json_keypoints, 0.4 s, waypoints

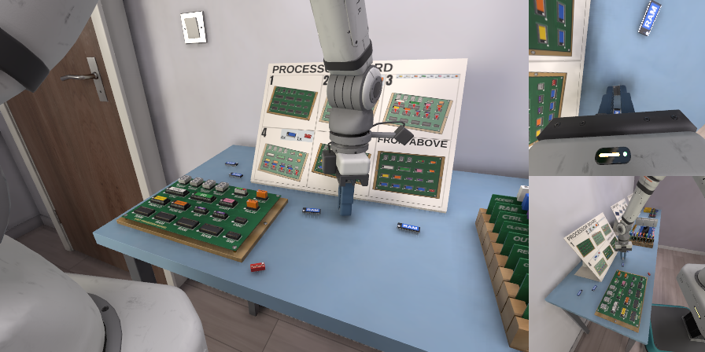R 477 -266 20, -1 0 -100, -99 -13 0, 11. Base. Camera -12 -221 324, 88 20 -44, 19 -98 -6
{"arm": {"points": [477.2, -265.8, 139.7, 492.1, -263.6, 19.7, 461.0, -267.8, 19.8]}, "base": [0.0, 0.0, 0.000]}

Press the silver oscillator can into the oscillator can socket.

{"arm": {"points": [470.1, -247.4, 171.4, 479.0, -243.5, 51.3, 460.1, -251.4, 51.4]}}
